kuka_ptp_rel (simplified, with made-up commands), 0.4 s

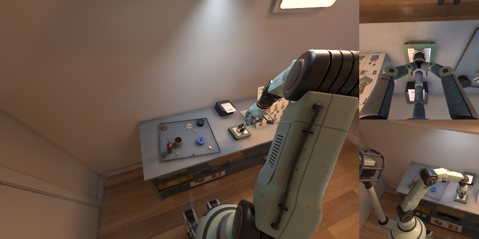R joints 44 30 94 10 47 -109, 382 -371 948, 6 -2 -100, 52 85 1, 11, tips 0 -13 147, 12 6 147, -12 7 147. Torso joints 268. Base. Camera 48 187 1515, 64 -20 -74, -30 -95 0

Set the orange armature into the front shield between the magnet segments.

PTP_REL {A1 0.11, A2 -0.84, A3 -0.29, A4 -0.15, A5 1.11, A6 0.13}
GRIP(10.4)
